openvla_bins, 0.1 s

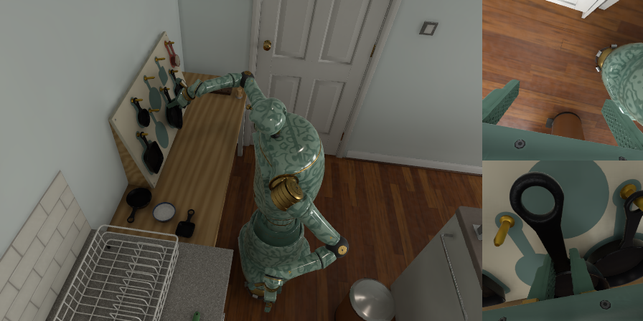R -380 -302 1829, -81 30 51, 16 -73 67, 19. L 119 605 1520, -6 67 74, 10 -73 68, 110. Base. Camera 2218, 4 -68 -73

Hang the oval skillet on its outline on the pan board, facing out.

127 140 126 128 128 128 0 128 128 128 128 128 128 255 128 128 128
